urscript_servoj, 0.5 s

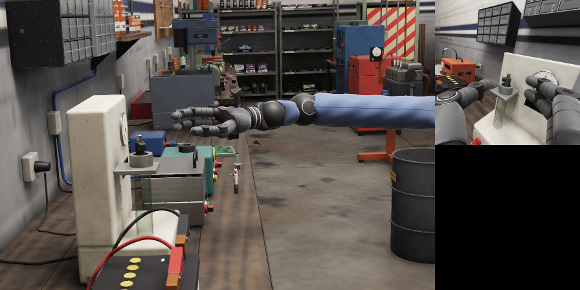R joints 68 36 -73 98 -12 19 155, 866 138 351, 18 98 1, 98 -18 12, 70, tips 0 -47 177, 15 46 178, -15 46 178. Torso joints 773. Camera -263 1122 614, 71 -68 -20, -70 -72 -3
servoj([1.1821, 0.6360, -1.2685, 1.7084, -0.2052, 0.3376, 2.7008])
rq_move(138)
set_thumb([0.000, -0.047, 0.177])
set_index([0.015, 0.046, 0.178])
set_middle([-0.015, 0.046, 0.178])
set_torso([0.773])

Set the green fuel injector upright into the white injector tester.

halt
